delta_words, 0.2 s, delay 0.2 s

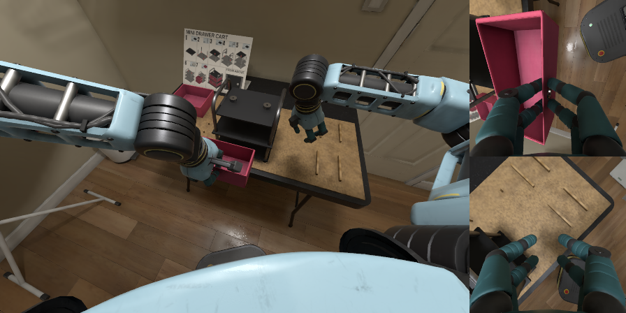R 238 376 365, 38 91 19, 44 0 -90, 30, tips 18 -23 131, 19 23 131, -19 23 131, -19 -23 131. L -64 352 209, 9 95 31, -30 32 -90, 0, tips 19 6 130, 19 -7 130, -19 -7 130, -19 6 130. Base. Camera 583, 0 82 58, 100 0 0

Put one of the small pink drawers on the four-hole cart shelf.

R right 0 open 1t500500500i500500500m500500500r500500500 L right 27 down 43 away 17 tipright 1t500487493i500522488m500521487r500477487 B500500500
